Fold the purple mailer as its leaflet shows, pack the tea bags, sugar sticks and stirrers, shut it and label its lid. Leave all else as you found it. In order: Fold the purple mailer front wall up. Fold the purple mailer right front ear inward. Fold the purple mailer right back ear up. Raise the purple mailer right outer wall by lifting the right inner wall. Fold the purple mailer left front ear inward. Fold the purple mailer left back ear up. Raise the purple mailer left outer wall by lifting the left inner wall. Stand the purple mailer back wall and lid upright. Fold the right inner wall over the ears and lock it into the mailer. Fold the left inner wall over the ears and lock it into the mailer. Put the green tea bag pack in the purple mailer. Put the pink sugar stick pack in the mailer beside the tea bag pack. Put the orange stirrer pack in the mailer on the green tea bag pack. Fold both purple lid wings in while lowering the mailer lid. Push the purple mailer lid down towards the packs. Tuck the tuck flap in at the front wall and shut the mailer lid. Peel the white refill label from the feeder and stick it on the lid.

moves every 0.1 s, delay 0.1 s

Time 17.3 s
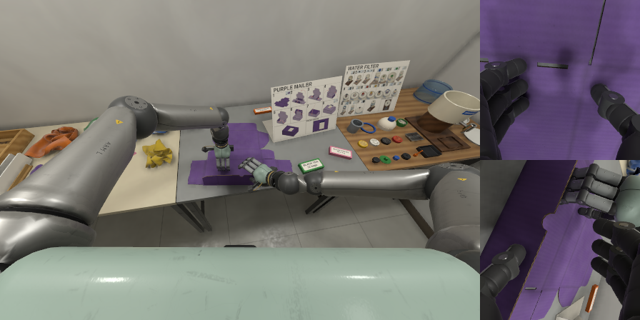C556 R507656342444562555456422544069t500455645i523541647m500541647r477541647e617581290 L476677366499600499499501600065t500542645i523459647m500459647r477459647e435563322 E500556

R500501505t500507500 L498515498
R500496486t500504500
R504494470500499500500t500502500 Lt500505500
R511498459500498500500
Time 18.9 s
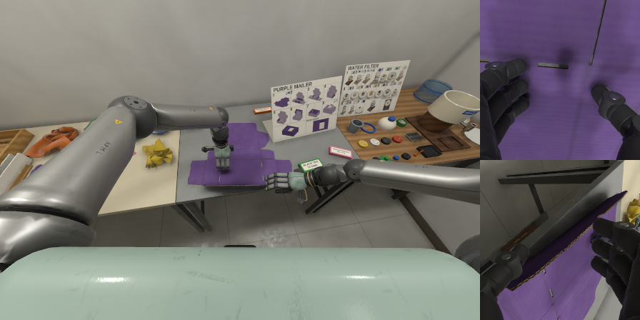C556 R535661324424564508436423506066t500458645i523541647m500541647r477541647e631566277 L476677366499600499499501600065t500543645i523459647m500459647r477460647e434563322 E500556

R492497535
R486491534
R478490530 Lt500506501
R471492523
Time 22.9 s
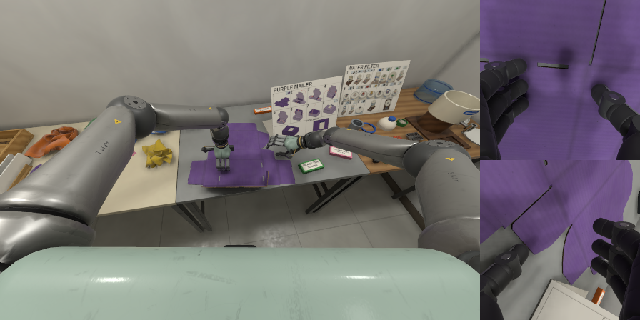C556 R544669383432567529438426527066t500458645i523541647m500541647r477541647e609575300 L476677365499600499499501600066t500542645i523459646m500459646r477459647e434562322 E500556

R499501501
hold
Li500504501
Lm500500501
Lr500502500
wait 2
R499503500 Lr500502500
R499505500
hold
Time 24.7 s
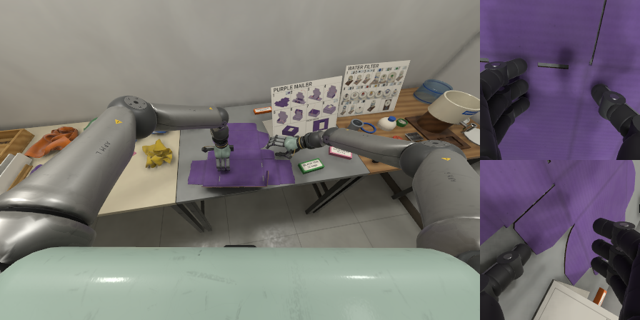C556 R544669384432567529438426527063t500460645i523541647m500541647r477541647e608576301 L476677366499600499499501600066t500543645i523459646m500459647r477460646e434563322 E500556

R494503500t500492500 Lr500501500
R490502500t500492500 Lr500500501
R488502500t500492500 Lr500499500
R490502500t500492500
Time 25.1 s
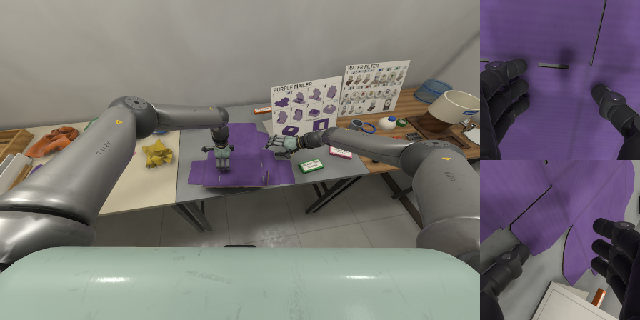C556 R542669384432567530438426527065t500458645i523541647m500541647r477541647e608576301 L476677365499600498499502600066t500543644i523459646m500459647r477460647e434563322 E500556

R491503499
R493504499500500501500t500495501 Lt500503501
Rt500497501
R494505498t500498501
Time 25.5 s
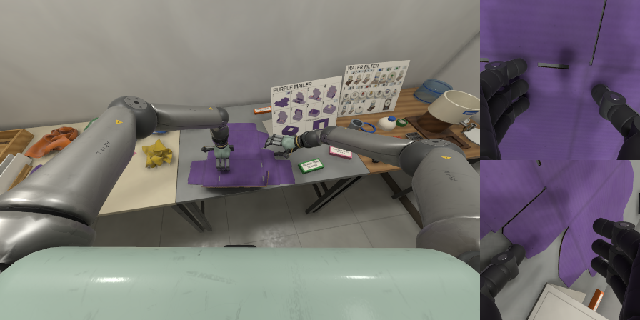C556 R541668384433568530437427527070t500454645i523541647m500541647r477541647e607575301 L476677366499600498499502600066t500543644i523459646m500459647r477460646e434563322 E500556

Rt500499501
Rt500500501
hold
Rt500500501 Lt500503501
R493504499t500501500 Lm500498500
R493502499 Lt500503501r500499500
R493498499t500502500 Lt500503502
R492493499e502496500
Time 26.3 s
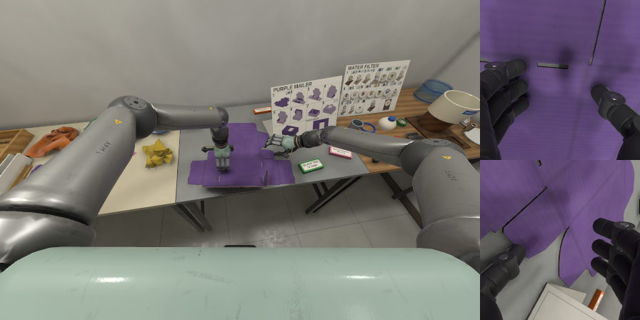C556 R541668384433568530437427527070t500454645i523541647m500541647r477541647e607575301 L476677365499600499499501600066t500542645i523458646m500459646r477459646e434563322 E500556

R491486499t500505500e504492500 Lm500499501
R487479499t500507500e504491501
R481476499t500509500
R472476500t500511500 Lt500505501m500500501
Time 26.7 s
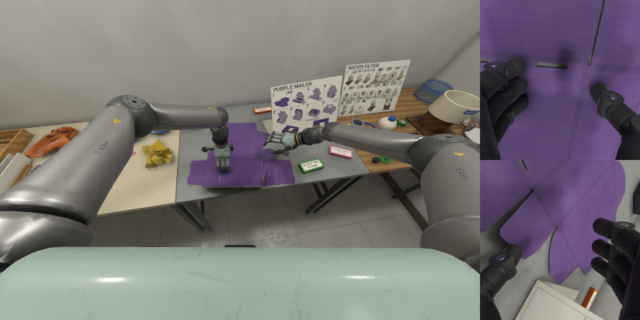C556 R539661383434568530437427527073t500450645i523541647m500541647r477541647e609571301 L476677365499600500499500600065t500541645i523458647m500458647r477458646e433562322 E500556

R464480500t500512500 Li500505502
R456489499t500514500 Lt500505500i500505501
R452501499t500512501 Li500505501
R457514502
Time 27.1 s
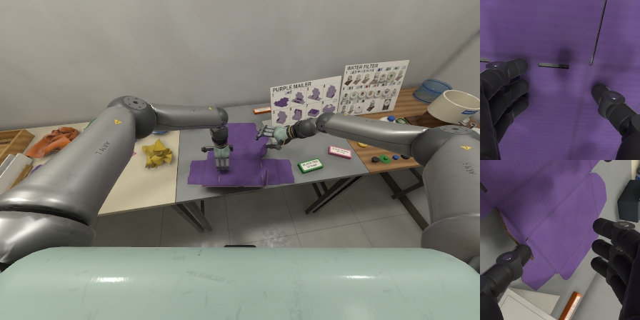C556 R526653383434569529437427527062t500462644i523541647m500541647r477541647e608567304 L476677366499600499499501600065t500543646i523460647m500460647r477458646e434563323 E500556

R465514502t500497501 L498516498
R473520499t500494500e481515507
R478525499e480516506 L497515497
R485522500e484513504
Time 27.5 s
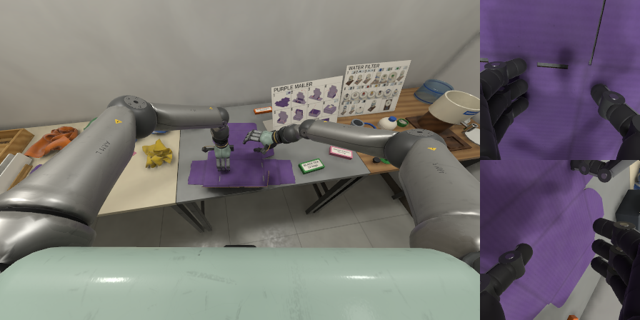C556 R512661383432567529438426527063t500461645i523541647m500541647r477541647e600574307 L476677365499600499499501600066t500542645i523459647m500459647r477458646e434562322 E500556

R492515500e490509502
R501500501e500500500
R510485501t500499500e511491497 Lm500499500
R522474501e521483494
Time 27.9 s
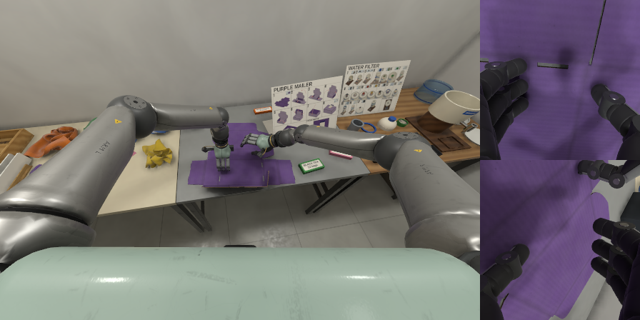C556 R511664383432567530438426527065t500458645i523541647m500541647r477541647e596577308 L476677365499600499499501600066t500542645i523459647m500459647r477458646e434562322 E500556

R533472500e525480492
R544481498e528484486
R552493493e529490481
R552503482e530494477
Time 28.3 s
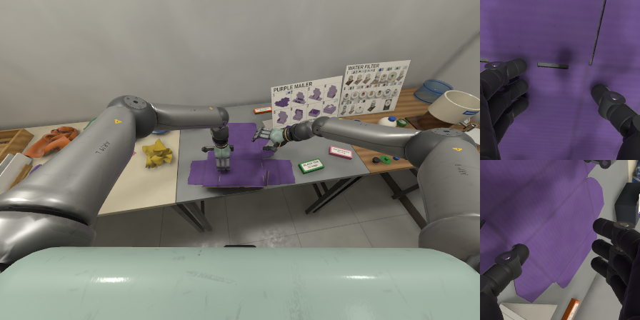C556 R527655382432567530438426527066t500458645i523541647m500541647r477541647e608569303 L476677365499600499499501600066t500542645i523459647m500459646r477458646e434562322 E500556

R548507473500499501500e531496472
R545509466500499502500e531498467 Lr500501500
R545509462500499502500e530496465
R544508461
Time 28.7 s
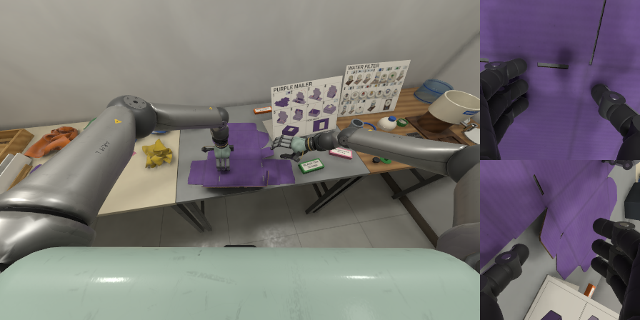C556 R549657369431566530439425526066t500458645i523541647m500541647r477541647e622567291 L476677365499600499499501600066t500542645i523459647m500459646r477459646e434562322 E500556

R542509462500499501500
R532513468500499501500
R520516477500499501500
R507516489 Lm500499501
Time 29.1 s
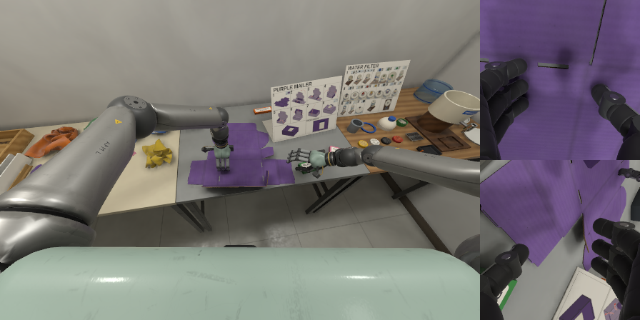C556 R565662354429565529440424525066t500458645i523541647m500541647r477541647e631565276 L476677366499600499499501600066t500543645i523459646m500459646r477459646e434563322 E500556

R498513498 L498515498
R495507501
Lt500503501
hold
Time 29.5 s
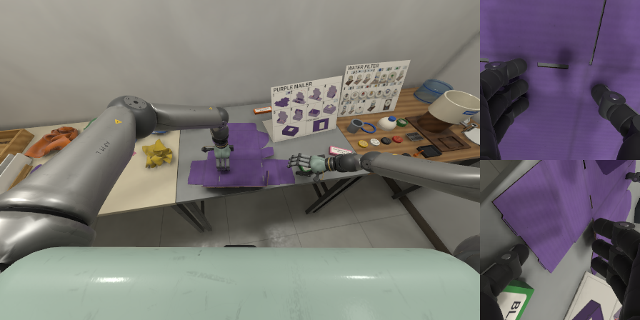C556 R566667352429564529441423524066t500458645i523541647m500541647r477541647e632568275 L476677365499600499499501600066t500542645i523459647m500459647r477459646e434563322 E500556

hold
R491496524500500499500
R481492546
R469494554499500498500e470505542 Lt500503500
R464499549e466506542 L498516498
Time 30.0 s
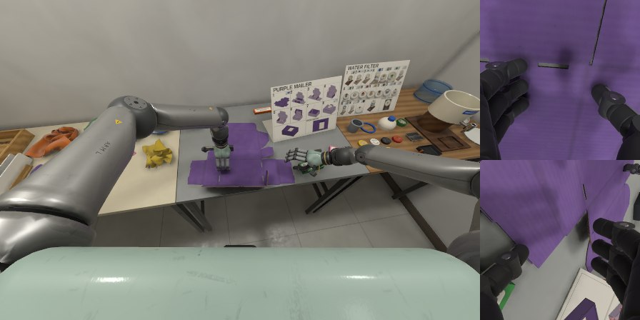C556 R562665362429565529440424524066t500458645i523541647m500541647r477541647e627569283 L476677366499600499499501600066t500543645i523459647m500459647r477459646e434563322 E500556

R460502543500500498500
R459503537500500498500
R461502523 L498515497
R463498511 Lt500504501
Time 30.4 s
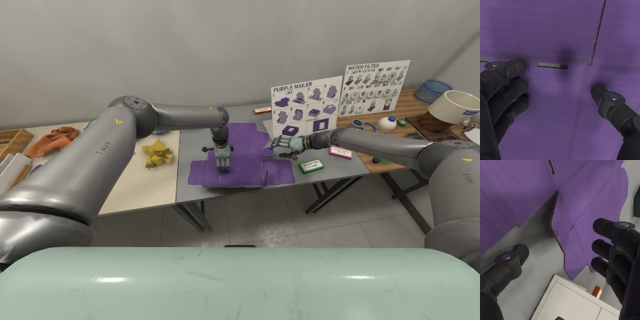C556 R546665381431567528438425525066t500458645i523541647m500541647r477541647e612573299 L476677365499600498499502600066t500542644i523459647m500459647r477459646e434563322 E500556

R468492503
R472485501
R472484500 Li500506500
R469486500e492494508
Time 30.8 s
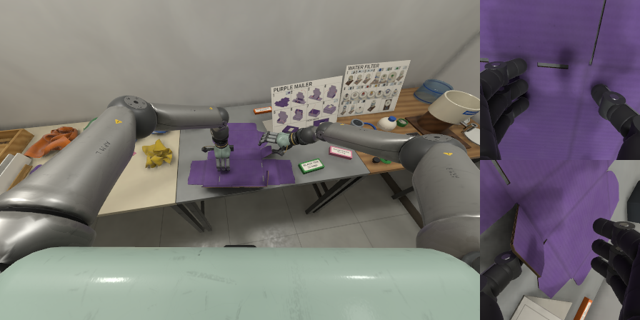C556 R532662383431567528438426525066t500457645i523541647m500541647r477541647e607573303 L476677365499600498499502600066t500543645i523459647m500459647r477459646e434562322 E500556

R467494500e487498510
R466502500
R468511500 Lt500503501
R473518500
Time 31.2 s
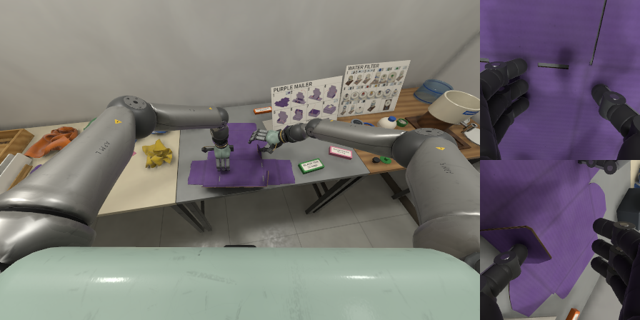C556 R518659383431567528438426525067t500456645i523541647m500541647r477541647e602572306 L476677365499600499499501600066t500543645i523459646m500459646r477459646e434563322 E500556

R481520500 Li500505501m500498501
R487515500t500501500
R500499500
R511483500
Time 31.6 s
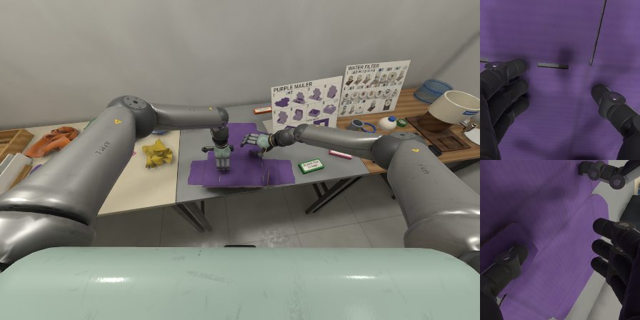C556 R509666383431567528438426525066t500458645i523541647m500541647r477541647e595578308 L476677365499600499499501600066t500543645i523459646m500459646r477459646e434562322 E500556

R524474500
R534472500e527478491
R546482497e529480487
R552494492e529489481
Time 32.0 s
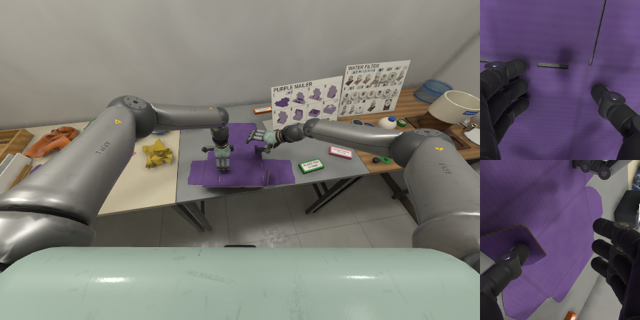C556 R519656383431567529438426525066t500458645i523541647m500541647r477541647e604571305 L476677365499600499499501600066t500542645i523459646m500459647r477459646e434562322 E500556

R552503483e531495474
R547507473500500501500e531496472
R545508465e532497467
R545508461500500501500e531497464
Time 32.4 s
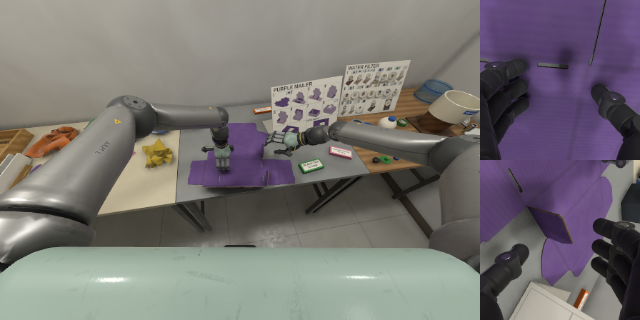C556 R541656375431566529438425525066t500458645i523541647m500541647r477541647e618567295 L476677365499600499499501600066t500542645i523459646m500459647r477459646e434562322 E500556

R543508461500500502500e527496465
R541509463 Lt500503501
R533513469500499501500 Li500506501
R519515478
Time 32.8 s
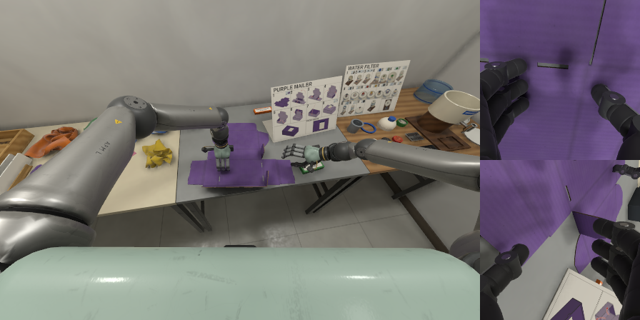C556 R561660358430565529440424525066t500458645i523541647m500541647r477541647e630565279 L476677365499600499499501600066t500542645i523459646m500459647r477459646e434563322 E500556

R507516489500500500500 L498515498
R498514497
R496508500
R497502501
